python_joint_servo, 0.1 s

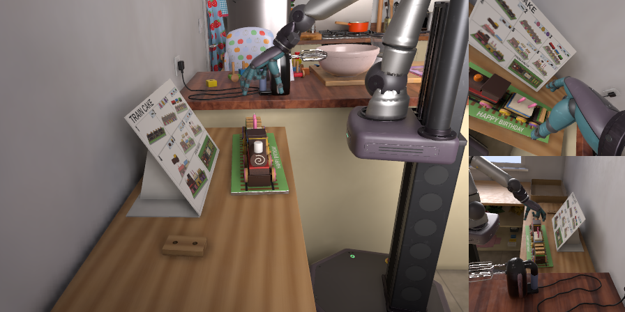R joints 35 -12 34 128 23 26 -29, 421 37 230, 2 -6 -100, 98 19 0, 96, tips 15 -10 124, 24 104 125, 7 104 125, -9 40 66, -21 39 60. Torso joints 644. Base. Camera 203 1124 494, 26 -88 -40, -96 -27 -4
arm.servo_j([0.605, -0.207, 0.586, 2.237, 0.394, 0.452, -0.500])
arm.gripper.move(0.096)
arm.move_thumb(0.015, -0.010, 0.124)
arm.move_index(0.024, 0.104, 0.125)
arm.move_middle(0.007, 0.104, 0.125)
arm.move_ring(-0.009, 0.040, 0.066)
arm.move_little(-0.021, 0.039, 0.060)
torso.move(0.644)
base.move(0.000, 0.000, 0.000)

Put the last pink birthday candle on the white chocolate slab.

arm.servo_j([0.523, -0.250, 0.405, 2.271, 0.569, 0.492, -0.728])
